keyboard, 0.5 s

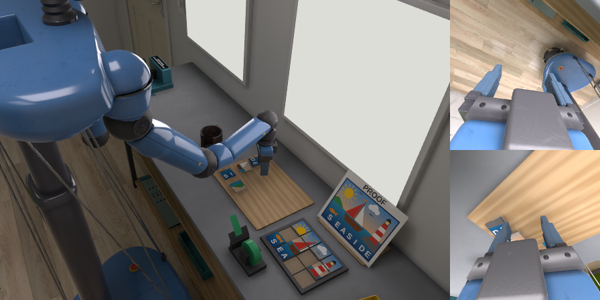R 155 1040 1135, 0 100 0, 7 0 -100, 64. L -583 1096 1447, 0 100 1, 75 1 -66, 94. Base. Camera 1092, 0 64 76, 100 -1 0

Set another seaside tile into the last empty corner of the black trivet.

R> a17 f14 w61 q13
